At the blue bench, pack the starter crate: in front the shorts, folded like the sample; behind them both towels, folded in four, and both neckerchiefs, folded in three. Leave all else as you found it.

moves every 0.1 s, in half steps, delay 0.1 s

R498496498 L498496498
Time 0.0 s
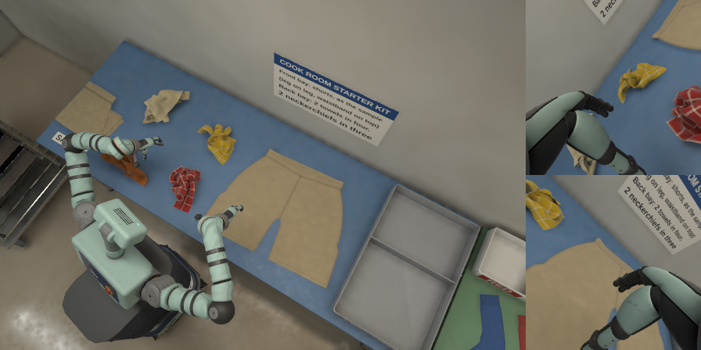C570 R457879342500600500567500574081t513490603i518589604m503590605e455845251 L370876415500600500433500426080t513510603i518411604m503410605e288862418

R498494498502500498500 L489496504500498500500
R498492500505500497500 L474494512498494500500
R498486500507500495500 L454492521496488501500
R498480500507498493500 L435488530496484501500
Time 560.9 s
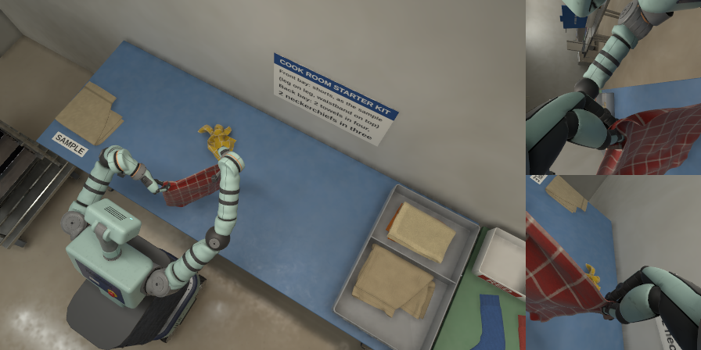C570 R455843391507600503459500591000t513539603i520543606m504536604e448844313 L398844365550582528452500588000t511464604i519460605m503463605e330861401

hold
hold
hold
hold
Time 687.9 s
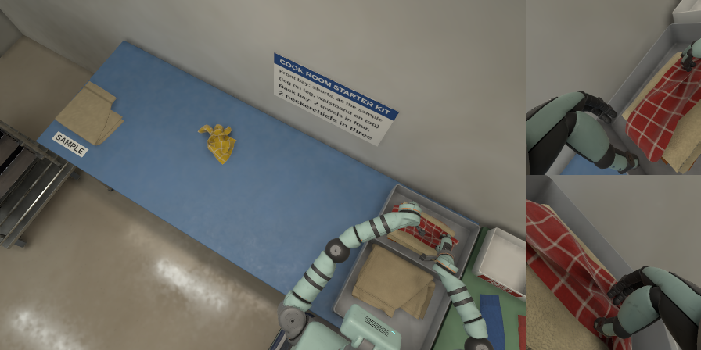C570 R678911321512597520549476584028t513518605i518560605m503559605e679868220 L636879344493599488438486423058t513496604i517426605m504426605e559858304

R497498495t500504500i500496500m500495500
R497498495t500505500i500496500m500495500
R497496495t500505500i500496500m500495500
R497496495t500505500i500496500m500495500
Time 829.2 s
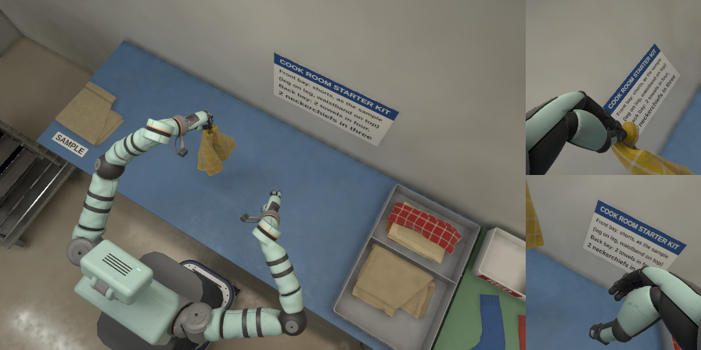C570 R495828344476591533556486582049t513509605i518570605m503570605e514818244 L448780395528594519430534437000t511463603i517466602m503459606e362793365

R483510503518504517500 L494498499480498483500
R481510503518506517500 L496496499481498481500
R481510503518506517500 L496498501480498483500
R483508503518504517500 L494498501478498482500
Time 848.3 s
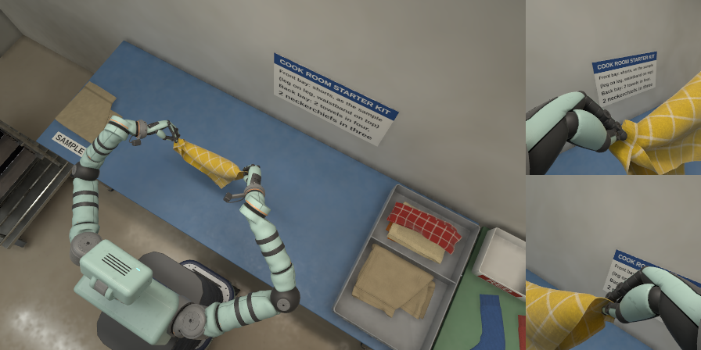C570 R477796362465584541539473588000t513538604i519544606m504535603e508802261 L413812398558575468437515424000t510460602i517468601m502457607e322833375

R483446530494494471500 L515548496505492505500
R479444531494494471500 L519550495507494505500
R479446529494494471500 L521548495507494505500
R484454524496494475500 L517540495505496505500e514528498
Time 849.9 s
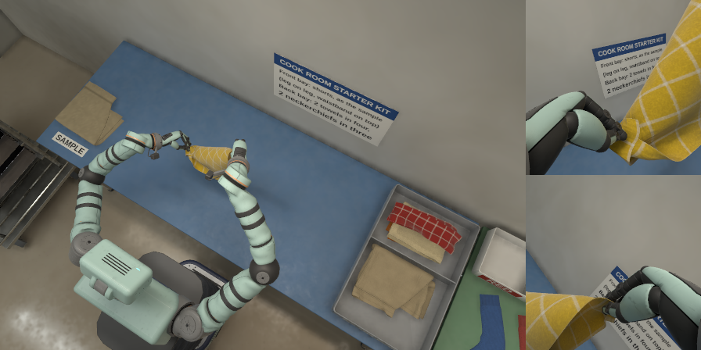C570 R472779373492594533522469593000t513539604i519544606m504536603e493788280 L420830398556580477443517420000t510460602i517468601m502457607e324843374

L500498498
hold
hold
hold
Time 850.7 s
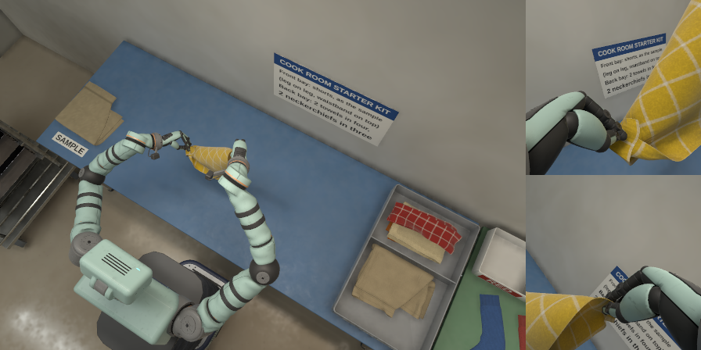C570 R472779373492594533522469593000t513539604i519544606m504536603e493788280 L420830398556580477442517420000t510460602i517468601m502457607e324843374

hold
hold
hold
Lt506482490i499508495m502510493
Lt503506501i501486504m501489500
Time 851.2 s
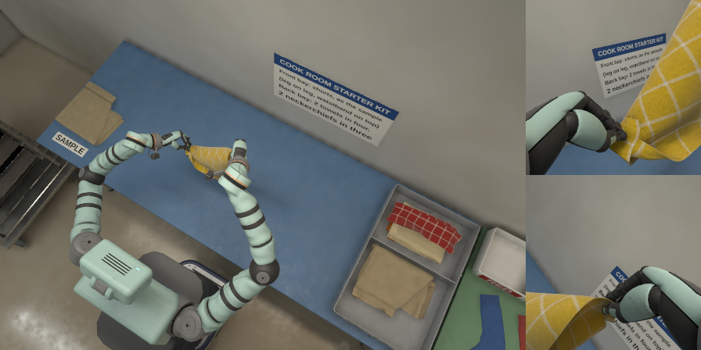C570 R472779373492594533522469593000t513539604i519544606m504536603e493788280 L420830398556580477442517420000t510460602i517468601m502457607e324843374

Lt502531504i503463505m500470500
Lt502536504i501460503m498470498
Lt503536502i500471502m499477497
Lt501518499i499484498
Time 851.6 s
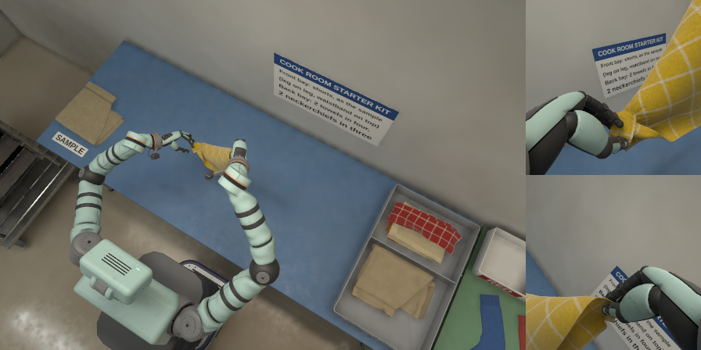C570 R472779373492594533522469593000t513539604i519544606m504536603e493788280 L420830398556580477442517420032t512481605i519439607m504433607e324843374

Lt500507499m500497499
hold
hold
hold
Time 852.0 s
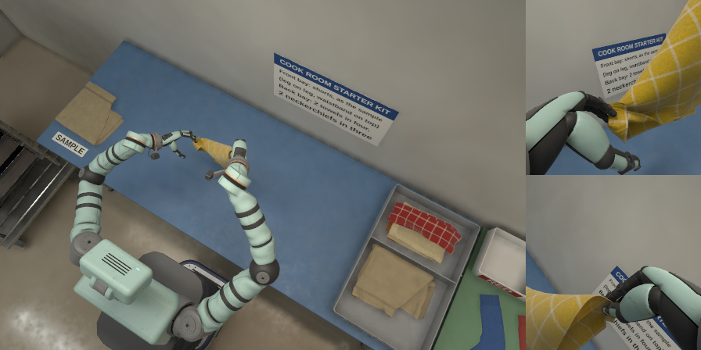C570 R472779373492594533522469593000t513539604i519544606m504536603e493788280 L420830398556580477442517420061t512498604i518424605m503423605e324843374

hold
hold
hold
hold
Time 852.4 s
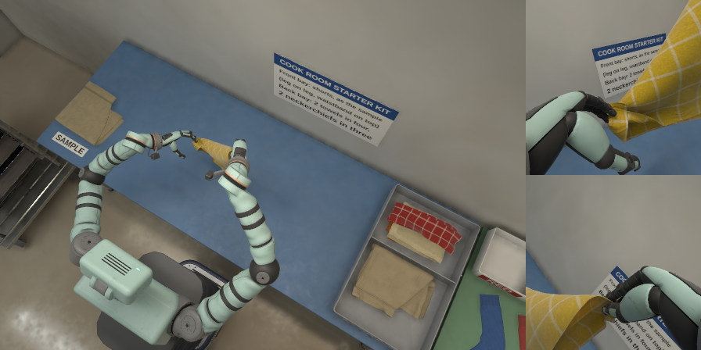C570 R472779373492594533522469593000t513539604i519544606m504536603e493788280 L420830398556580477442517420062t512498604i518424605m503423605e324843374

hold
hold
hold
hold
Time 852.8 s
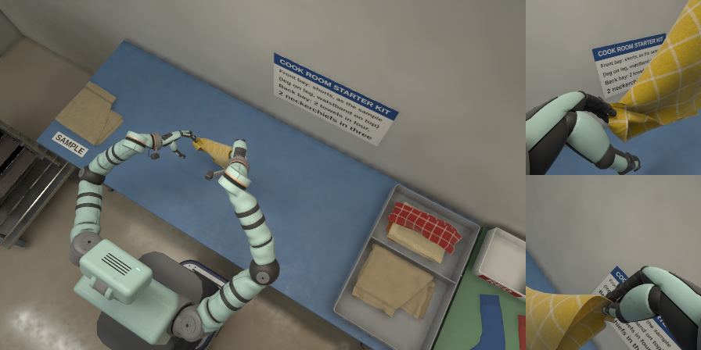C570 R472779373492594533522469593000t513539604i519544606m504536603e493788280 L420830398556580477442517420062t512498604i518424605m503423605e324843374

hold
hold
hold
hold
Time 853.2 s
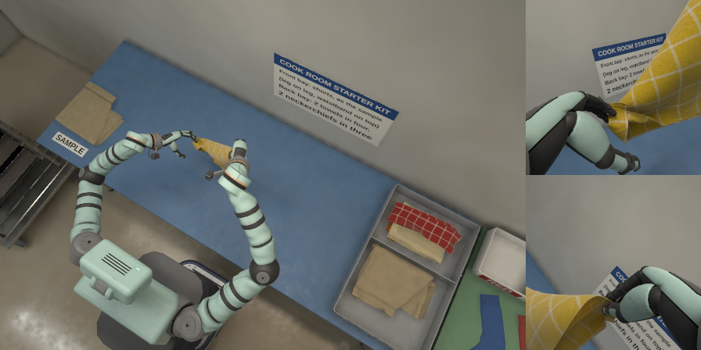C570 R472779373492594533522469593000t513539604i519544606m504536603e493788280 L420830398556580477442517420062t512498604i518424605m503423605e324843374

hold
hold
hold
L488498502496498497500
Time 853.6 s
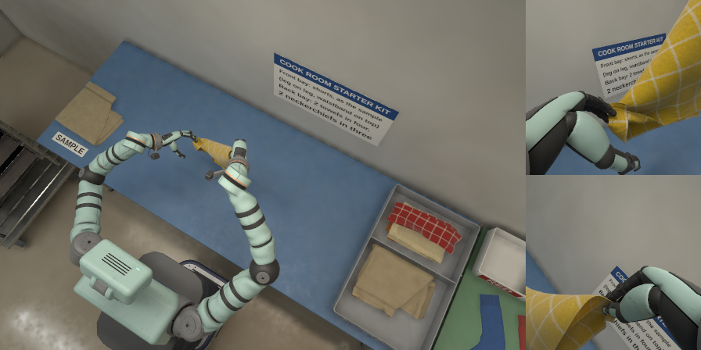C570 R472779373492594533522469593000t513539604i519544606m504536603e493788280 L420830398556580477442517420062t512498604i518424605m503423605e324843374

L475502506493494495500
L462506510489492490500
L455508513486490488500
L463508506486488484500
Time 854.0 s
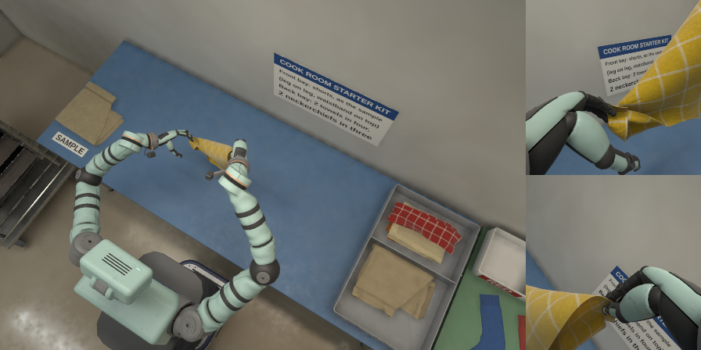C570 R472779373492594533522469593000t513539604i519544606m504536603e493788280 L414831400561575475447515416062t512498604i518424605m503423605e316846372

L474510498489486482500
R501498496 L483512491491486480500
L488512486494484477500
L492512485496484475500i499500501
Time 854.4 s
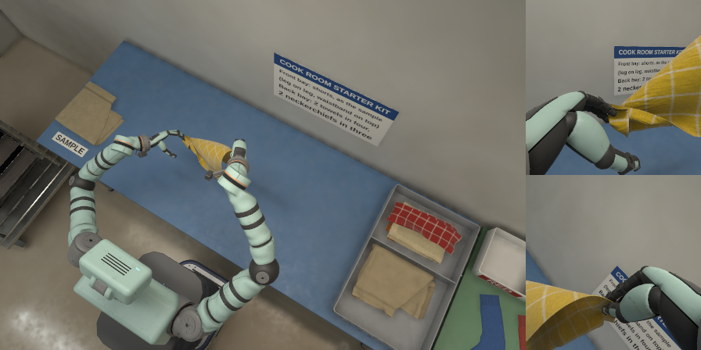C570 R472780373492594533522469593000t513539604i519544606m504536603e493788280 L409834400574563476459515410062t512498604i518424605m503423605e309855367

L495510483496484473500e494562471
L495510483496484473500e501566468
L497512481496484475500
L501512478496484475500
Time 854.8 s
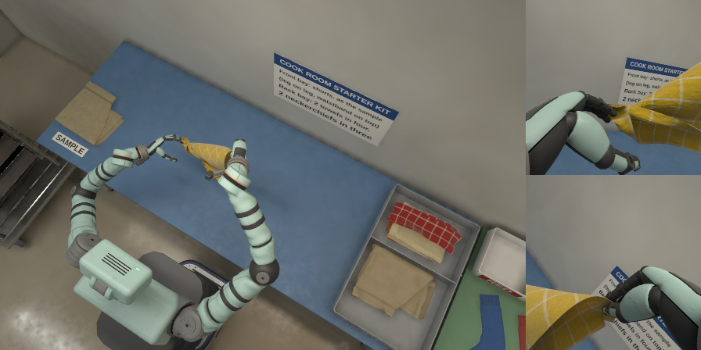C570 R472780373492594533522469593000t513539604i519544606m504536603e493788280 L408836397588546485474519405062t512498604i518424606m503423605e309868360

L506514477496484475500
L510512473496484475500
L515512470496484473500i500500499
L521514467496484473500
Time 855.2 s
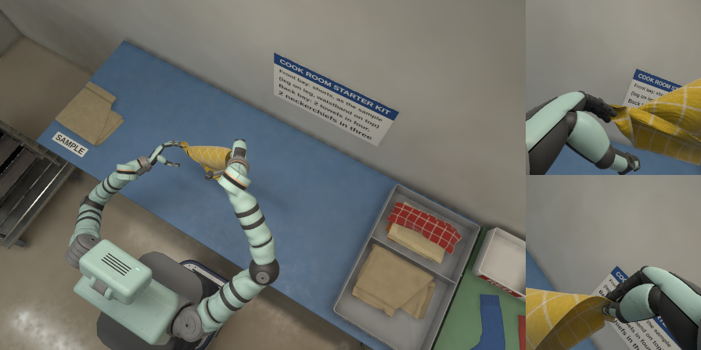C570 R472780373492594533522469593000t513539604i519544606m504536603e493788280 L409838393595530494488519403062t512498604i517424606m503423605e313879353

L524512465498484475500
L523508469497486479500
L518506475498490486500
L510502485
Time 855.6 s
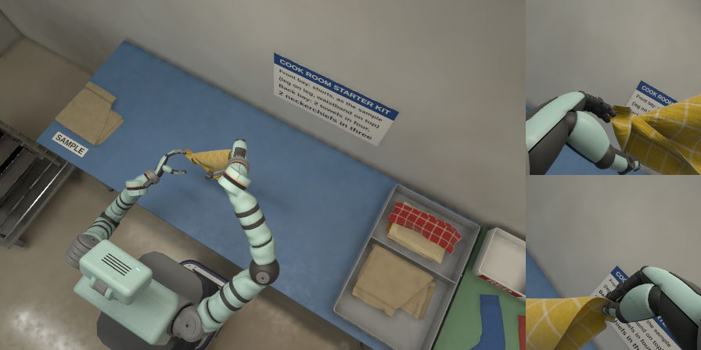C570 R472780373492594533522469593000t513539604i519544606m504536603e493788280 L415841387599510506504517402061t512498604i517424605m503423605e328896337

L503500496500498498500
L498498500
hold
L498496498
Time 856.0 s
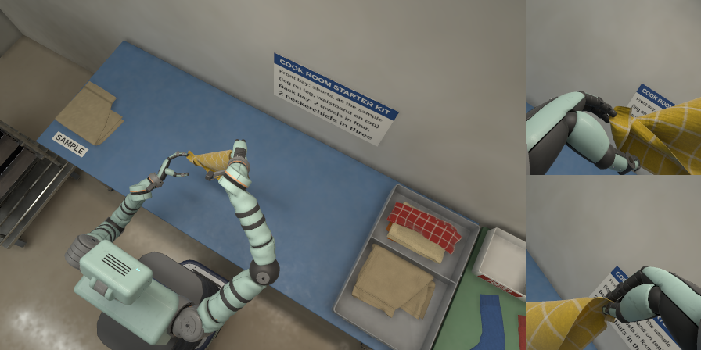C570 R472780373492594533522469593000t513539604i519544606m504536603e493788280 L416841386599508507506517402061t512498604i517424605m503423605e329897336

hold
hold
hold
hold
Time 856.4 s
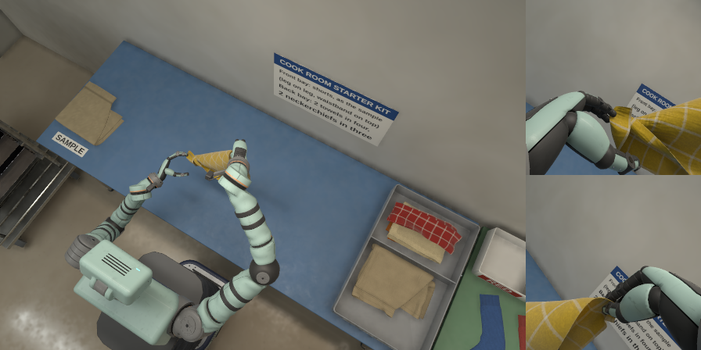C570 R472780373492594533522469593000t513539604i519544606m504536603e493788280 L416841386599508507506517402061t512498604i517424605m503423605e329897336

hold
hold
hold
hold
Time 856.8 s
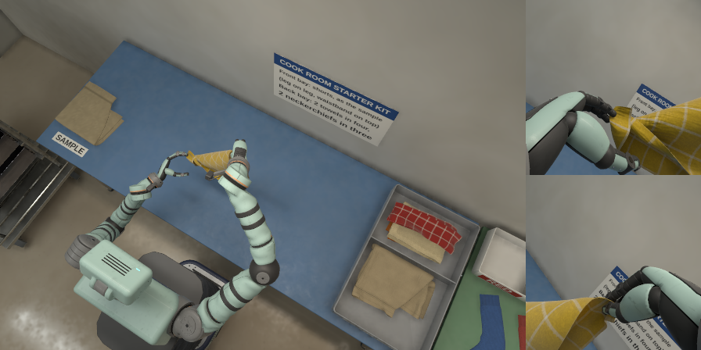C570 R472780373492594533522469593000t513539604i519544606m504536603e493788280 L416841386599508507506517402061t512498604i517424605m503423605e329897336

hold
hold
hold
hold
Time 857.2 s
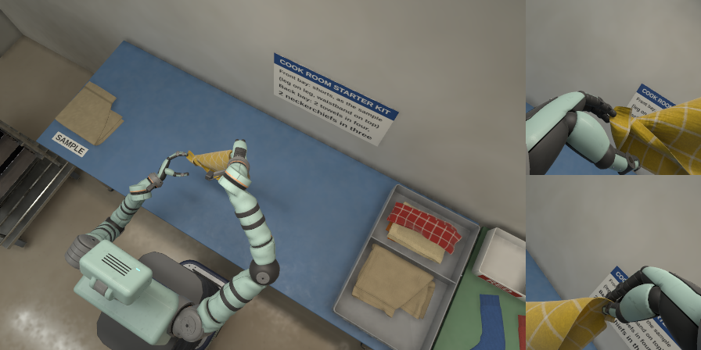C570 R472780373492594533522469593000t513539604i519544606m504536603e493788280 L416841386599509507506517402061t512498604i517424605m503423605e329897336

hold
hold
hold
hold
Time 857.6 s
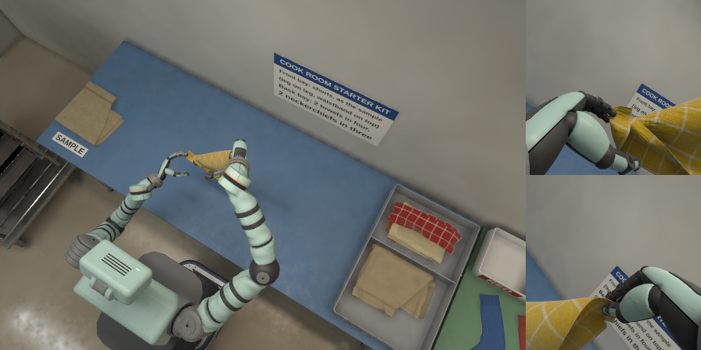C570 R472780373492594533522469593000t513539604i519544606m504536603e493788280 L416841386599508507506517402061t512498604i517424605m503423605e329897336

hold
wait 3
Li500496500
Li501490499
Li502482495
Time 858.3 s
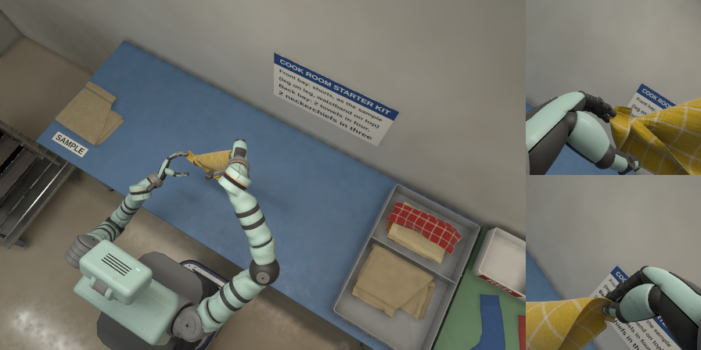C570 R472780373492594533522469593000t513539604i519544606m504536603e493788280 L416841386599508507506517402062t512498604i517423605m503423605e329897336

Li502482494
Li501483493
hold
Li500493497
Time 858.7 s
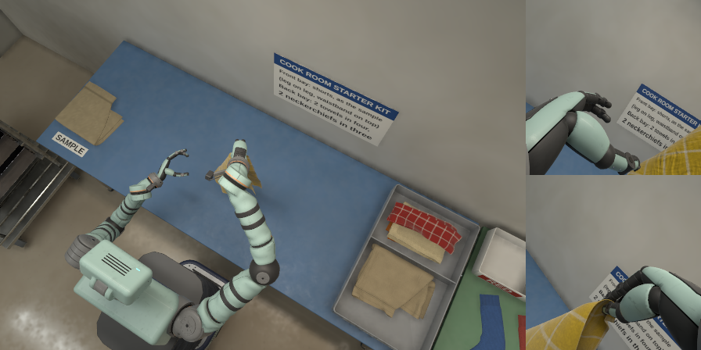C570 R472780373492594533522469593000t513539604i519544606m504536603e493788280 L416841386599508507506517402073t512498604i519401598m503423605e329897336

Li500495498
Li501496498
hold
hold
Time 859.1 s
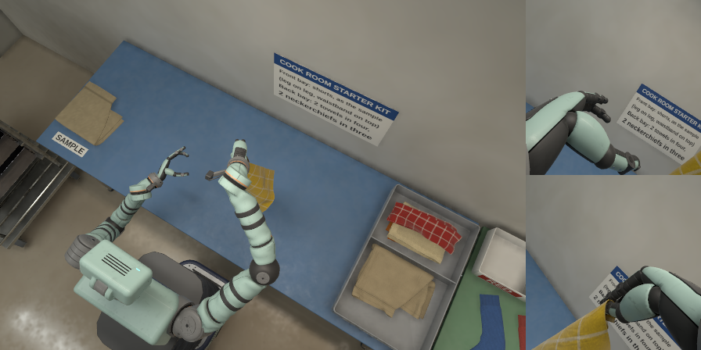C570 R472780373492594533522469593000t513539604i519544606m504536603e493788280 L416841386599509507506517402076t512498604i520394595m503423605e329897336

hold
hold
hold
hold
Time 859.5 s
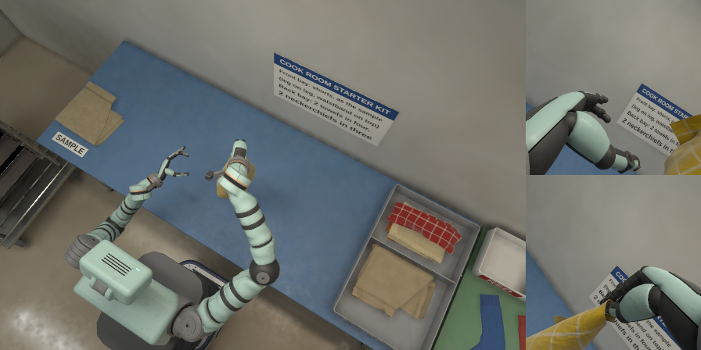C570 R472780373492594533522469593000t513539604i519544606m504536603e493788280 L416841386599508507506517402076t512498604i520394595m503423605e329897336

hold
hold
hold
hold
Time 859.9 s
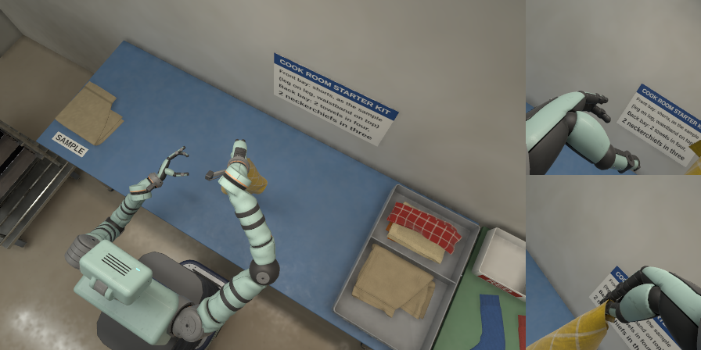C570 R472780373492594533522469593000t513539604i519544606m504536603e493788280 L416841386599508507506517402076t512498604i520394595m503423605e329897336

hold
hold
hold
hold
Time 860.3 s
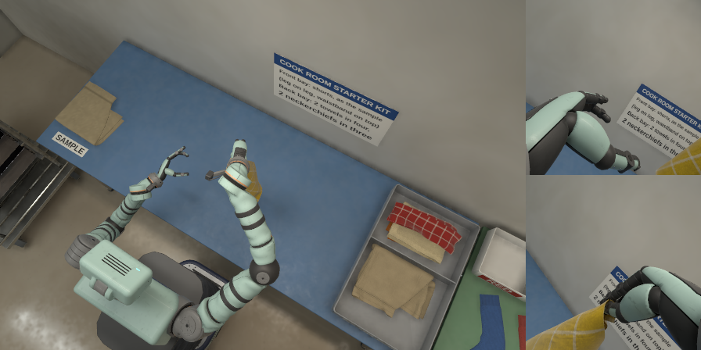C570 R472780373492594533522469593000t513539604i519544606m504536603e493788280 L416841386599508507506517402076t512498604i520394595m503423605e329897336

hold
hold
hold
hold
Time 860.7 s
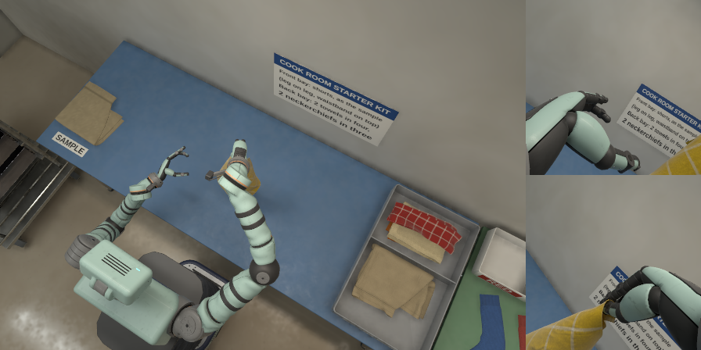C570 R472780373492594533522469593000t513539604i519544606m504536603e493788280 L416841386599508507506517402076t512498604i520394595m503423605e329897336

hold
hold
hold
hold
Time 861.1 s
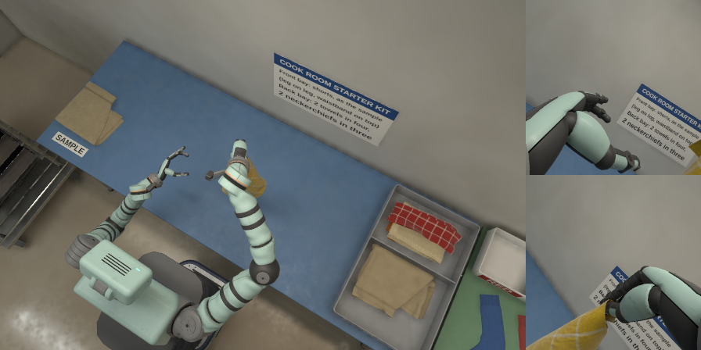C570 R472780373492594533522469593000t513539604i519544606m504536603e493788280 L416841386599508507506517402076t512498604i520394595m503423605e329897336

hold
hold
hold
hold
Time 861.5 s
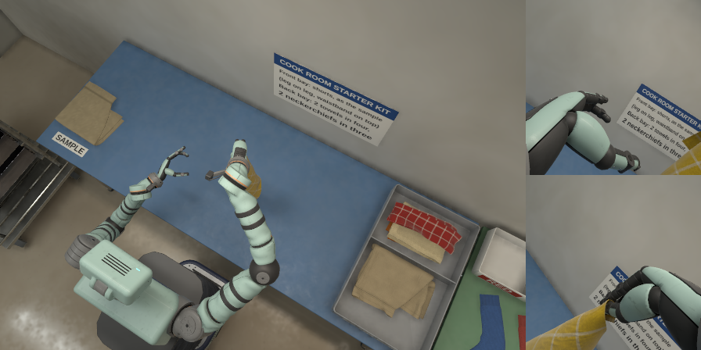C570 R472780373492594533522469593000t513539604i519544606m504536603e493788280 L416841386599508507506517402076t512498604i520394595m503423605e329897336

hold
hold
hold
hold
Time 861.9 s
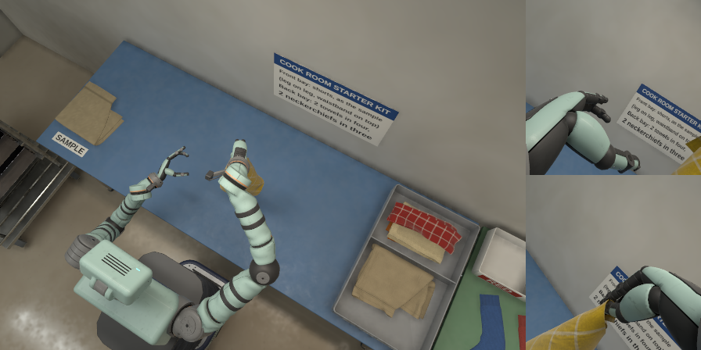C570 R472780373492594533522469593000t513539604i519544606m504536603e493788280 L416841386599508507506517402076t512498604i520394595m503423605e329897336

hold
hold
hold
hold
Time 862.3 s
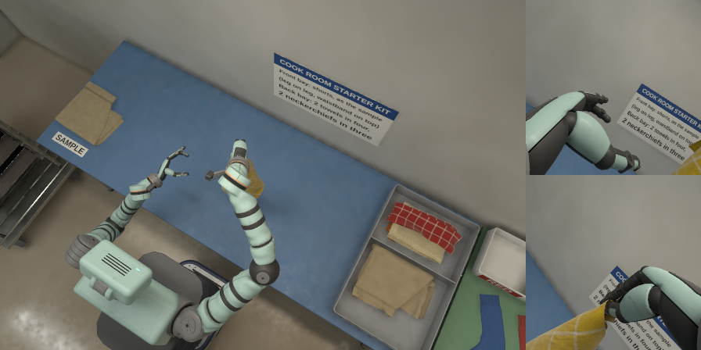C570 R472780373492594533522469593000t513539604i519544606m504536603e493788280 L416841386599509507506517402076t512498604i520394595m503423605e329897336

hold
hold
hold
hold
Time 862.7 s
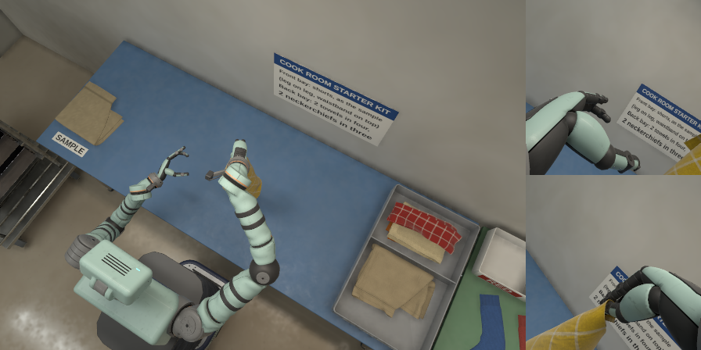C570 R472780373492594533522469593000t513539604i519544606m504536603e493788280 L416841386599508507506517402076t512498604i520394595m503423605e329897336

hold
hold
hold
hold
